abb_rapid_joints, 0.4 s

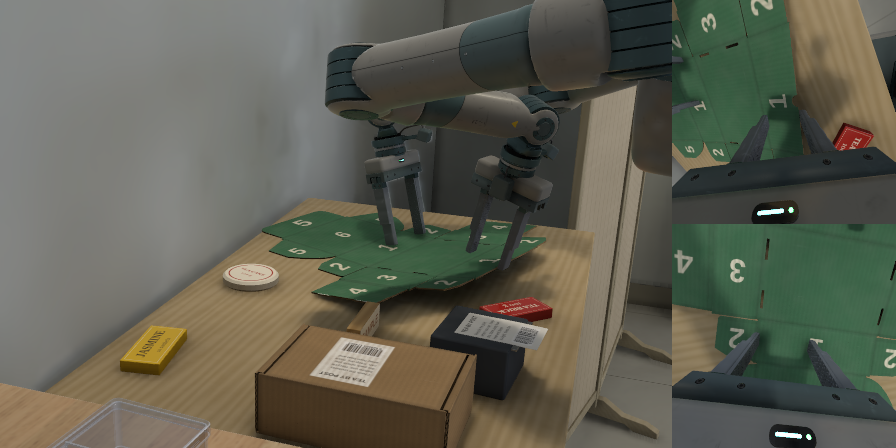R joints 65 16 -77 54 -103 94 -144, 666 -152 18, -28 0 -96, -1 100 0, 90. L joints 76 4 -110 117 -123 86 31, 420 -65 59, 23 1 -97, -97 -2 -23, 58. Torso joints 765. Base. Camera -303 1220 573, 61 -73 -31, -76 -65 3
T_ROB_R: MoveAbsJ [65.3,16.0,-76.7,54.4,-103.2,94.3,-143.8], vmax, fine, tool0;
T_ROB_R: g_MoveTo 89.9;
T_ROB_L: MoveAbsJ [76.5,3.8,-109.6,117.1,-123.2,85.6,30.5], vmax, fine, tool0;
T_ROB_L: g_MoveTo 57.6;
Set_torso [765.5];
Set_base [0.0,0.0,0.0];

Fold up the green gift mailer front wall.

T_ROB_R: MoveAbsJ [64.9,15.6,-76.9,53.5,-103.3,94.0,-144.4], vmax, fine, tool0;
T_ROB_L: MoveAbsJ [80.4,1.3,-109.7,123.0,-128.2,93.5,37.6], vmax, fine, tool0;
T_ROB_L: g_MoveTo 56.2;
Set_base [0.0,-0.1,0.0];
